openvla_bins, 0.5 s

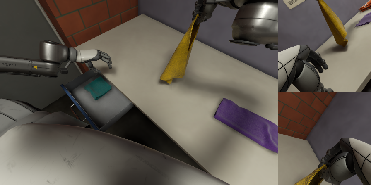R 208 -260 413, -1 19 98, -1 -98 19, 0, tips 18 45 133, 25 60 135, 7 59 135, -11 54 131. L -190 -130 631, 31 39 87, -86 50 9, 49, tips 13 -18 134, 25 -83 135, 7 -83 135, -12 -83 131. Base. Head 22 58. Camera 1430, 0 -53 -85

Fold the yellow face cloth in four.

128 128 128 128 128 128 0 128 128 128 128 128 128 128 128 128 128 128 128 128 128 128 128 128 128 121 128 128 128 128 128 128 128 128 128 128 128 128 128 128 128 128 128
